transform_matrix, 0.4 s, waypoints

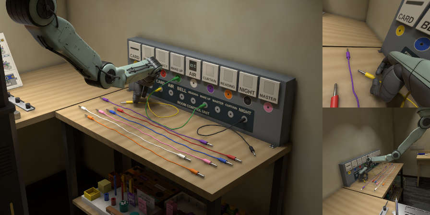R 687 308 810, -22 17 -96, 61 79 0, 3, tips 22 40 128, 24 73 130, 8 53 88, -13 48 79. Camera -502 -1263 1620, 60 70 -39, 76 -66 0
matrix: -0.760 0.611 -0.223 0.687 0.587 0.792 0.170 0.308 0.280 -0.002 -0.960 0.810; gripper: 0.003; thumb: 0.022 0.040 0.128; index: 0.024 0.073 0.130; middle: 0.008 0.053 0.088; ring: -0.013 0.048 0.079

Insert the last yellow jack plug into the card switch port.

matrix: -0.761 0.611 -0.217 0.687 0.588 0.792 0.165 0.307 0.272 -0.002 -0.962 0.795; gripper: 0.007; thumb: 0.022 0.037 0.129; index: 0.024 0.075 0.131; middle: 0.008 0.052 0.090; ring: -0.013 0.049 0.079
